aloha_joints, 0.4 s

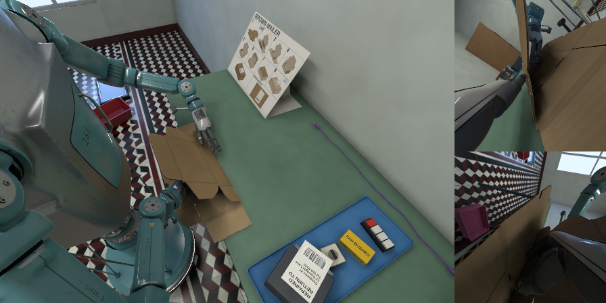R joints 25 43 -86 116 -49 -43 16, 356 -78 820, 87 -8 -49, 8 100 -1, 50, tips 15 14 125, 22 79 126, 4 79 125. L joints 28 33 -43 81 92 -52 -84, 438 120 789, 17 -27 -95, -2 96 -27, 27, tips 51 -107 72, 27 -144 97, 4 -153 102. Torso joints 354. Base. Camera 293 -442 1467, 22 56 -79, 92 -39 -2
[0.494, 0.581, -0.758, 1.414, 1.606, -0.910, -1.474, 0.28, 0.051, -0.107, 0.072, 0.027, -0.144, 0.097, 0.004, -0.153, 0.102, 0.432, 0.748, -1.508, 2.018, -0.850, -0.752, 0.272, 0.52, 0.015, 0.014, 0.125, 0.022, 0.079, 0.126, 0.004, 0.079, 0.125, 0.354, 0.000, 0.000, 0.000]

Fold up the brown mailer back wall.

[0.567, 0.537, -0.754, 1.302, 1.663, -1.002, -1.491, 0.34, 0.061, -0.101, 0.075, 0.027, -0.144, 0.096, 0.004, -0.154, 0.101, 0.440, 0.736, -1.516, 1.997, -0.817, -0.761, 0.249, 0.56, 0.015, 0.014, 0.125, 0.027, 0.088, 0.126, 0.004, 0.079, 0.125, 0.354, 0.000, 0.000, 0.000]
